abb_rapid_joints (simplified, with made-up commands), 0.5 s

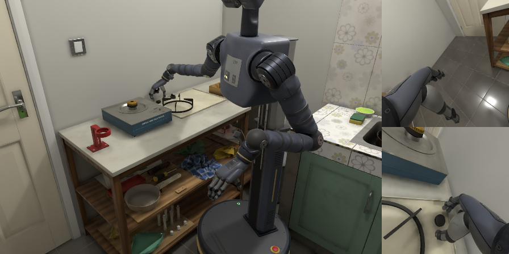R joints -25 53 50 53 84 -61 -59, 255 -772 41, 1 0 -100, 98 -17 1, 55, tips 15 10 125, 24 80 125, 6 80 125, -10 40 66, -21 39 60. L joints -33 8 24 140 26 -74 -9, 304 319 67, 0 0 -100, -100 0 0, 96, tips 15 12 123, 21 -106 124, 4 -106 125, -13 -107 122, -28 -104 102. Torso joints 754. Base. Camera 706 1047 729, -32 -84 -44, -93 36 -2
T_ROB_R: MoveAbsJ [-24.8,52.7,50.4,52.9,83.6,-61.4,-58.6], v10, fine, tool0;
T_ROB_R: g_MoveTo 54.8;
T_ROB_R: Set_thumb [15.0,10.3,124.6];
T_ROB_R: Set_index [23.8,79.9,125.5];
T_ROB_R: Set_middle [6.4,80.2,125.3];
T_ROB_R: Set_ring [-9.7,40.1,65.7];
T_ROB_R: Set_little [-21.3,39.0,59.5];
T_ROB_L: MoveAbsJ [-33.1,8.2,24.0,140.2,26.4,-73.8,-8.9], v10, fine, tool0;
T_ROB_L: g_MoveTo 96.0;
T_ROB_L: Set_thumb [15.0,12.0,123.1];
T_ROB_L: Set_index [21.1,-105.7,124.2];
T_ROB_L: Set_middle [4.0,-106.2,125.3];
T_ROB_L: Set_ring [-12.6,-106.9,121.5];
T_ROB_L: Set_little [-28.2,-104.4,102.2];
Set_torso [753.7];
Set_base [0.0,0.0,0.0];

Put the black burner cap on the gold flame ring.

T_ROB_R: MoveAbsJ [-22.6,52.4,48.8,50.2,83.7,-60.5,-60.9], v30, fine, tool0;
T_ROB_R: g_MoveTo 38.1;
T_ROB_R: Set_thumb [15.0,18.2,124.6];
T_ROB_R: Set_index [23.8,70.1,125.5];
T_ROB_R: Set_middle [6.4,70.3,125.2];
T_ROB_R: Set_ring [-9.7,40.2,65.8];
T_ROB_R: Set_little [-20.8,38.9,59.1];
